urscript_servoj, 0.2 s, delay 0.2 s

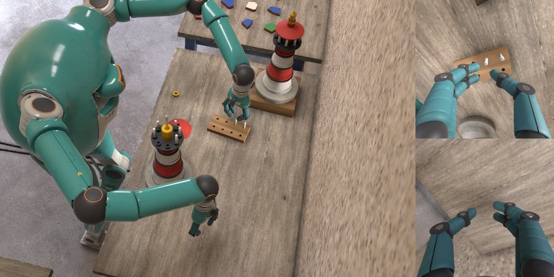R joints 87 67 -80 86 94 -78 -31, 530 -307 133, 0 0 -100, 37 93 0, 30, tips 0 -24 145, 12 23 146, -12 23 147. L joints 98 47 -97 78 -81 72 20, 540 179 89, -4 6 -100, 87 -48 -7, 18, tips 0 18 146, 12 -17 147, -12 -17 146. Torso joints 468. Base. Camera 633 -941 1504, -10 57 -82, 97 23 4
servoj([1.5206, 1.1749, -1.3988, 1.4991, 1.6404, -1.3552, -0.5449]) # right
rq_move(195) # right
set_thumb([0.000, -0.024, 0.145]) # right
set_index([0.012, 0.023, 0.146]) # right
set_middle([-0.012, 0.023, 0.147]) # right
servoj([1.7056, 0.8171, -1.6930, 1.3546, -1.4157, 1.2531, 0.3519]) # left
rq_move(218) # left
set_thumb([0.000, 0.018, 0.146]) # left
set_index([0.012, -0.017, 0.147]) # left
set_middle([-0.012, -0.017, 0.146]) # left
set_torso([0.468])
set_base([0.000, 0.000, 0.0000])

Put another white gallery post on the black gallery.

rq_move(196) # right
servoj([1.6812, 0.8056, -1.7013, 1.3473, -1.4404, 1.2256, 0.3337]) # left
rq_move(217) # left
set_thumb([0.000, 0.019, 0.146]) # left
set_middle([-0.012, -0.017, 0.147]) # left
set_base([0.000, 0.000, 0.0001])
